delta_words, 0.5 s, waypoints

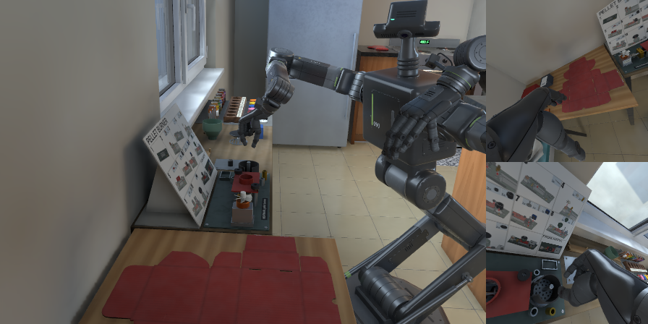R 32 479 1424, 0 100 -1, -83 1 56, 9, tips 15 29 125, 15 64 125, 7 44 72, -10 41 63, -21 39 57. L 364 296 865, 0 100 0, 96 0 28, 96, tips 15 12 123, 21 -106 124, 4 -106 125, -13 -107 122, -28 -104 102. Base. Camera 630, 1 36 93, 100 -2 0

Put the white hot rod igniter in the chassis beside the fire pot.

R near 2 tipaway 0 open 1t500500500i500500500m500500501r500500503l500500502 L down 2 near 2 tipaway 0 B495478500
